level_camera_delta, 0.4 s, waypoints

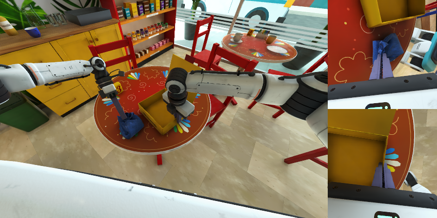R 71 461 298, 12 99 11, 66 0 -75, 3. L -207 465 319, 33 82 -47, 47 -58 -67, 4. Base. Head 9 52. Camera 1256, 0 78 62, 100 0 0

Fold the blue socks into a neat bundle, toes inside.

R501502500501499500497 L500501500500500500496 B500500500 E499500
